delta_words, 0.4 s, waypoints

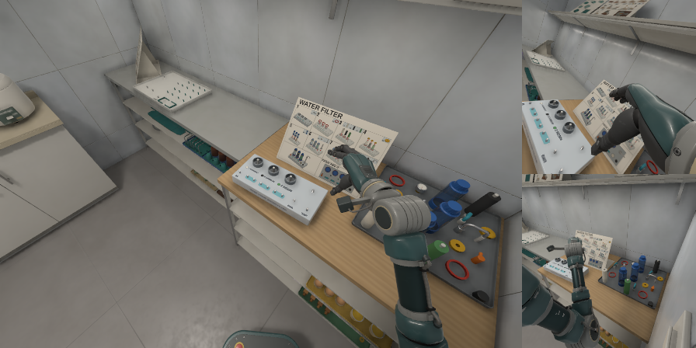R 207 444 388, -23 80 55, 1 -57 82, 96, tips 15 -12 123, 21 106 124, 4 106 125, -13 107 122, -28 104 102. Base. Head 5 49. Camera 735, 0 76 65, 100 0 0

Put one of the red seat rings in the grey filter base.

R right 106 down 61 near 91 tipnear 27 cw 3 tipright 11t500500500i500500500m500500500r500500500l500500500 B500500500
